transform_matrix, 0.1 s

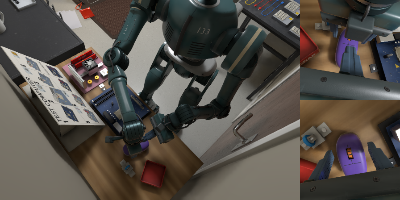R 523 68 39, 4 -2 -100, -52 -85 0, 70. L 469 98 85, 62 -37 -69, -50 -86 1, 0. Base. Camera 698 205 891, -43 -22 -88, -61 79 10
right matrix: 0.853 -0.520 0.037 0.523 -0.520 -0.854 -0.019 0.068 0.042 -0.003 -0.999 0.039; gripper: 0.070
left matrix: 0.597 -0.504 0.624 0.469 -0.343 -0.863 -0.370 0.098 0.726 0.007 -0.688 0.085; gripper: 0.000
base: 0.000 0.000 0.000

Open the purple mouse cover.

right matrix: 0.855 -0.519 0.005 0.523 -0.519 -0.855 -0.003 0.068 0.006 -0.001 -1.000 0.040
left matrix: 0.595 -0.505 0.625 0.469 -0.342 -0.863 -0.371 0.098 0.727 0.007 -0.687 0.085
